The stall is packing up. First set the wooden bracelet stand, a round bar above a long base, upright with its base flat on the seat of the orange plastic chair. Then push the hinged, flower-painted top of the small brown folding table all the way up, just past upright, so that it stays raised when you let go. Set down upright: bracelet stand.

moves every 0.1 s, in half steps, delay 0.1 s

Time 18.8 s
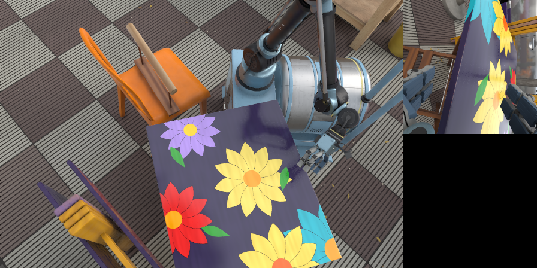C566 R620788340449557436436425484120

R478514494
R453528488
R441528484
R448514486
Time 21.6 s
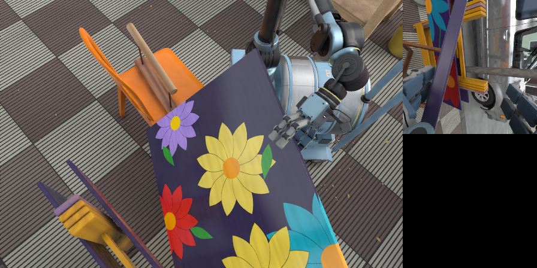C566 R559686325441555441441421485120

R407426473
R404430474499502507500
R401436473499504507500
R398442472501504508500
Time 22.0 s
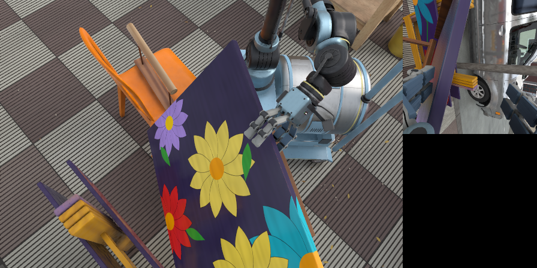C566 R539672320439554442442420485120

R396448471
R394452472499502507500
R396458471499502507500
R398464472499502507500
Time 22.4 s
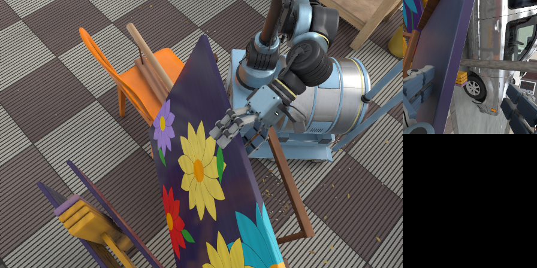C566 R517662315437553444444418486120

R406472474500502504500
R413478475500502504500
R423484479500502504500
R430488480
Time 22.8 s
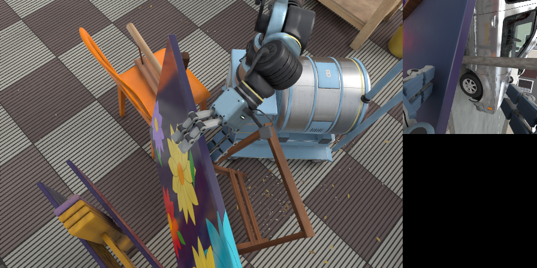C566 R499657310435552445445418486120

R437490482
R442492482
R445494485500500504500
R445496485
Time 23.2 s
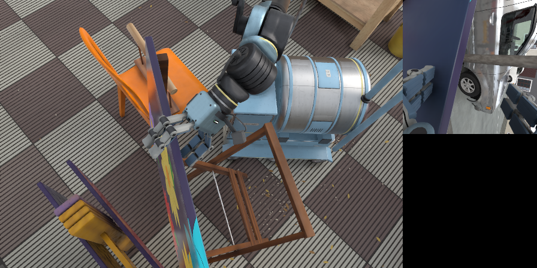C566 R486656307434552445446417486120

R448498486499502503500
R448500486
R451500487
R451500487
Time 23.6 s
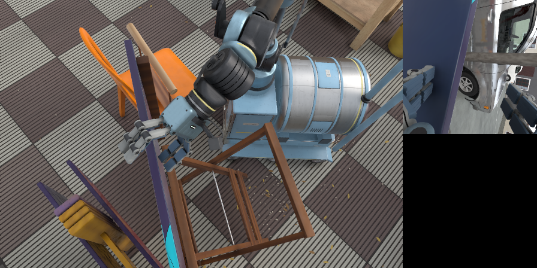C566 R472656303433551445447416487120

R457500486
R461502486499500503500
R477500493
hold
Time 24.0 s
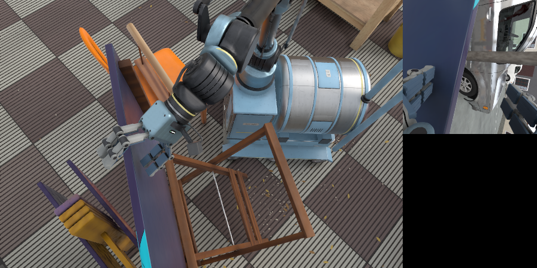C566 R464656301433550445448416487120

hold
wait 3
R506500499
hold
R506498499
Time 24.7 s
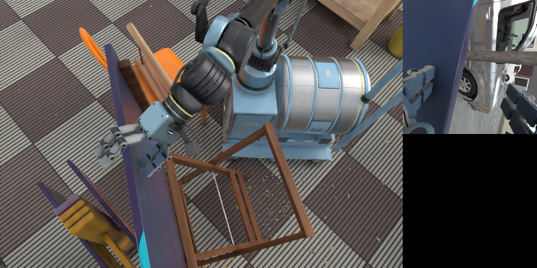C566 R464656301433550445448416487120

hold
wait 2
R526498519
R550498539
R572496556
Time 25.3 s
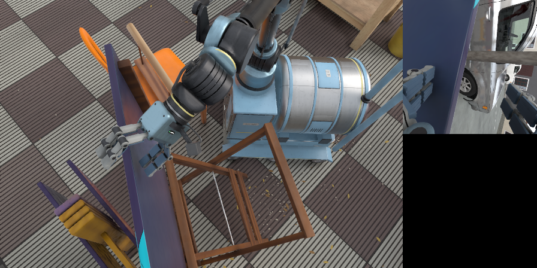C566 R467656304433550445448416487120

R578500560
R581498561
R572498556
R559498544
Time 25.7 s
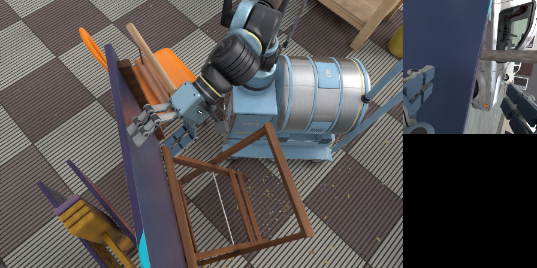C566 R480656315433549445448415487120

R542500532
R524500516
hold
hold
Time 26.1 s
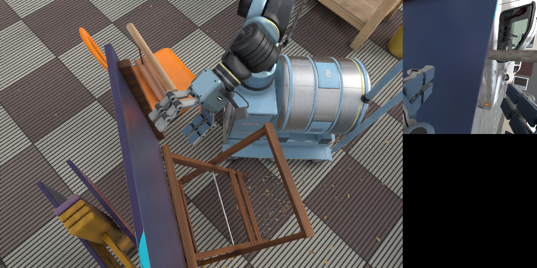C566 R489656322433550445448415487120

hold
R504498498
hold
hold
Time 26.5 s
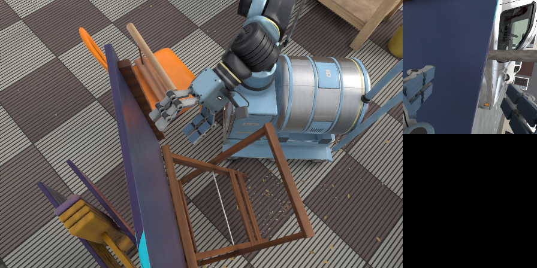C566 R489656322433550445448416487120

hold
hold
hold
hold
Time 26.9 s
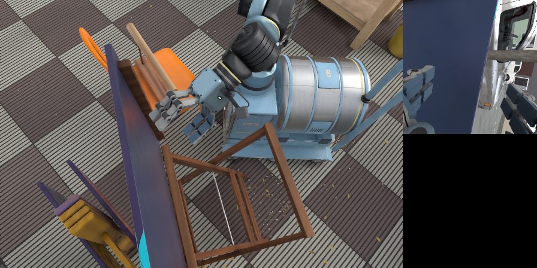C566 R489656322433550445448416487120

hold
hold
hold
hold
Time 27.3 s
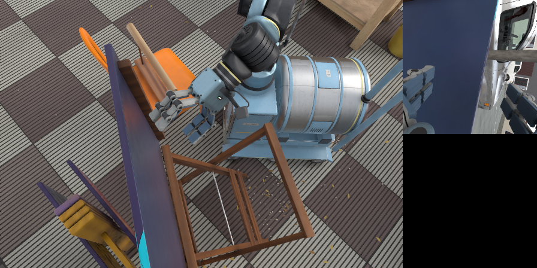C566 R489656322433550445448416487120

done
